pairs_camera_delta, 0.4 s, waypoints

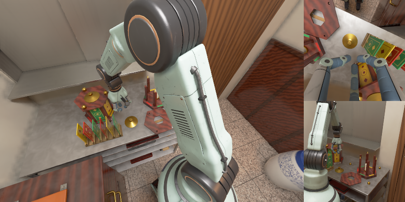R -170 33 680, 1 63 78, -98 15 -10, 18, tips 0 -18 145, 14 8 145, -14 9 144. Base. Head -34 51. Camera 756, 0 -62 -78

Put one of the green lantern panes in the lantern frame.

position x=-50 y=+50 z=-24 rotation rx=-0.2 ry=-4.0 rz=-4.1 grip=-4 thumb thumb_x=+0 thumb_y=+1 thumb_z=+0 index index_x=-1 index_y=-1 index_z=+0 middle middle_x=+0 middle_y=-1 middle_z=+1 | base forward=+0 left=+0 turn_left=+0.0 | head pan=+0.1 tilt=+0.0
